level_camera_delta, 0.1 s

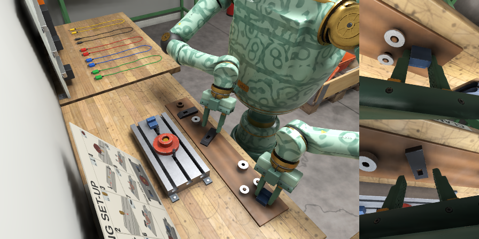R 95 627 622, -20 94 -29, 83 1 -56, 47. L 228 661 365, -22 95 -22, 71 0 -71, 32. Base. Camera 688, -2 69 73, 100 3 0

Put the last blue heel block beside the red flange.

R500500500 L498481500500501500490 B500500500
